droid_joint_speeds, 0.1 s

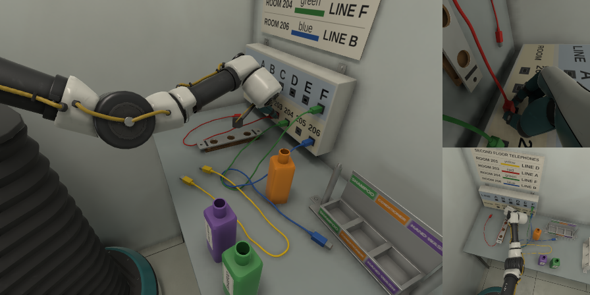R joints 43 26 54 52 -52 -98, 683 -436 95, 61 -35 -71, 52 85 3, 3, tips 18 34 124, 16 58 126, 6 45 63, -10 43 56, -22 42 51. Torso joints 402. Base. Camera 54 -666 442, 65 46 -60, 56 -83 -2

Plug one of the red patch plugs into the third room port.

[0.07, -0.01, -0.12, 0.01, 0.02, -0.07, 1.00, 0.000, 0.000, 0.000, 0.000, 0.000, 0.000, 0.000, 0.000, 0.000, 0.000, 0.000, 0.000, 0.000, 0.000, 0.000, 0.000, 0.000, 0.000, 0.00]
